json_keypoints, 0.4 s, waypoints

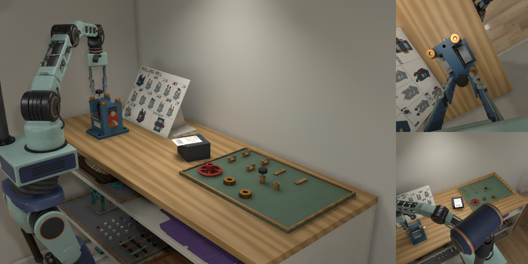R 491 465 211, -1 0 -100, -97 25 1, 41. Base. Camera -519 -1542 830, 59 72 -36, 77 -63 -1
{"arm": {"points": [491.2, 464.9, 331.2, 520.4, 457.5, 211.0, 460.9, 472.7, 211.3]}, "base": [0.0, 0.0, 0.000]}

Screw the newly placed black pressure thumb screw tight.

{"arm": {"points": [491.0, 465.2, 330.7, 518.0, 478.8, 210.6, 463.1, 451.2, 210.8]}, "base": [0.0, -0.2, 0.000]}
